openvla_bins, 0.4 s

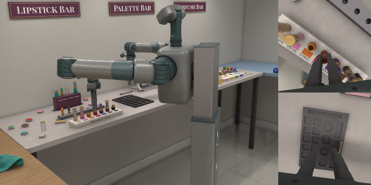R -52 -71 2124, 4 97 26, 75 -20 63, 36. L -272 93 1789, 3 96 27, 6 -27 96, 13. Base. Camera 622, -3 -96 -26

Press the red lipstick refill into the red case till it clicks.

128 128 128 128 128 128 72 127 117 124 128 128 128 56 128 128 128
